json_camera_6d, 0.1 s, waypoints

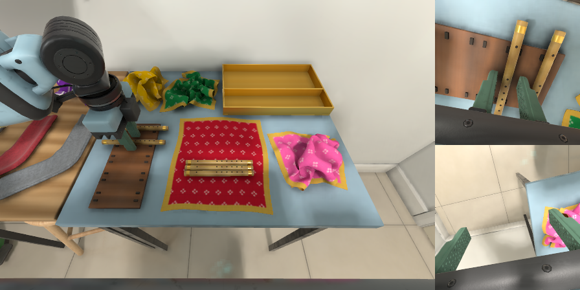R 364 40 213, 0 58 81, -100 0 0, 110. L -201 -13 430, 1 57 82, 0 -82 57, 28. Base. Head 0 54. Camera 364, 0 -58 -81
{"right": {"position": [0.364, 0.040, 0.213], "rotation": [-0.001, 0.815, -0.580, -1.000, 0.000, 0.002], "gripper": 0.110}, "left": {"position": [-0.201, -0.013, 0.430], "rotation": [-1.000, 0.004, 0.007, 0.001, -0.819, 0.574], "gripper": 0.028}, "base": [0.000, 0.000, 0.000], "head": [0.002, 0.950]}

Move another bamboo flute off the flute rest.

{"right": {"position": [0.364, 0.040, 0.213], "rotation": [-0.001, 0.815, -0.580, -1.000, 0.000, 0.002], "gripper": 0.110}, "left": {"position": [-0.201, -0.014, 0.429], "rotation": [-1.000, 0.009, -0.007, -0.012, -0.816, 0.578], "gripper": 0.021}, "base": [0.000, 0.000, 0.000], "head": [-0.005, 0.949]}
